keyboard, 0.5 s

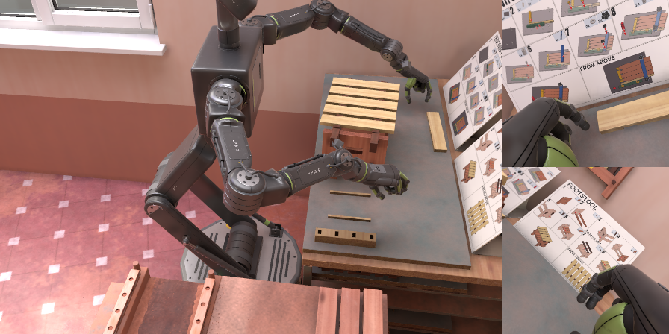R 352 1032 1073, 34 94 4, 93 -34 12, 35, tips 15 22 124, 24 72 125, 7 72 125, -10 40 66, -22 39 59. L 581 1111 1657, 3 98 -20, -99 0 -12, 30, tips 15 -19 124, 21 -84 126, 7 -45 63, -10 -43 56, -21 -42 51. Base. Camera 1972, -3 65 76, 100 4 0

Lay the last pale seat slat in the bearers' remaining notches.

R> f1 s2 L> r1 s1 B -1 22 -5.5
